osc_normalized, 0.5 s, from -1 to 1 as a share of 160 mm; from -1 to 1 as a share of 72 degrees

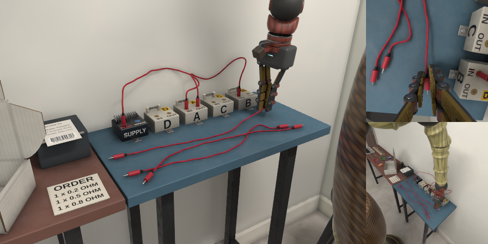R 536 -261 801, 8 3 -100, 100 1 8, 9. Camera 29 509 1179, 67 -59 -44, -66 -75 -1

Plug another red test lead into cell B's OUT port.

[0.028, -0.004, 0.135, 0.095, -0.165, -0.148, 1.00]
